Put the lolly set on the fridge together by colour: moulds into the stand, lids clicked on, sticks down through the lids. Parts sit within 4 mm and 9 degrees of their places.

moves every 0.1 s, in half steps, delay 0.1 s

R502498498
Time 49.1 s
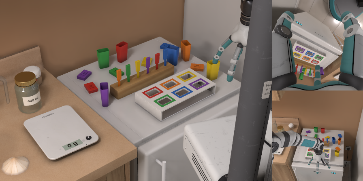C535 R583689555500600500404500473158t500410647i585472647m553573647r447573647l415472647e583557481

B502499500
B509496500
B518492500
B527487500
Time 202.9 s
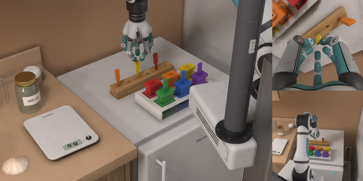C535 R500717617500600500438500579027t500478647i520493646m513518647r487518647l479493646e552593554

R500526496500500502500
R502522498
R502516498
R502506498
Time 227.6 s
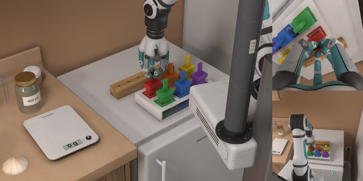C535 R513716588495600499437498578009t500488646i515495647m507511647r493511647l483494647e563578538

R502492500t500497499i502499499m502502499r498502499l498499499
R502474500t500492500i506498500m505506500r495506500l494498500
R504450498t500489500i510497499m507509500r493509500l490497499
R506418494500500498500t500488501i510497500m507510501r493510501l490497500
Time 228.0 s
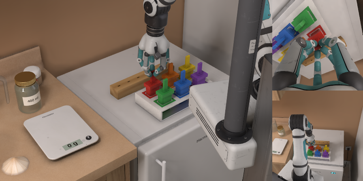C535 R513711588495600499437497578022t500481646i520493647m511515646r489515646l479493646e565576536

R508394490502500496500t500489501i510497500m507509501r493510501l489497500
R506388490502500494500t500490501i509497501m506508501r494508501l491497501
R506398490500500494500i505499500l495498500
R506424494m502503500r498503500
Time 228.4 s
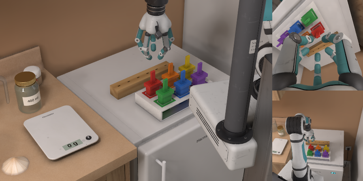C535 R514689586499600501437499578047t500468647i531490647m519525647r481525647l468489647e574569525

R504452496l501500500
R504476498500500498500
hold
hold
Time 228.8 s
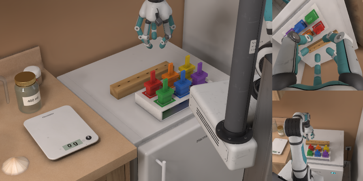C535 R515683586500600501437499578049t500467647i531490646m519526647r481526647l468489647e576568523

hold
hold
hold
hold
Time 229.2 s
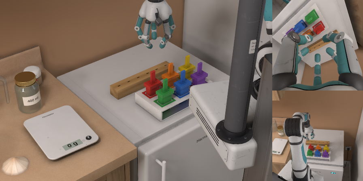C535 R515683586500600501437500578050t500467647i531490646m519526647r481527647l469489647e576568523

hold
hold
R502498498
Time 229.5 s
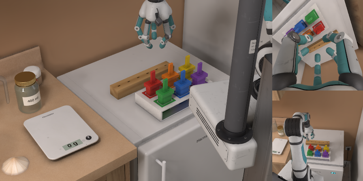C535 R515683586500600501437500578050t500467647i531490646m519526647r481527647l469489647e576568523

done
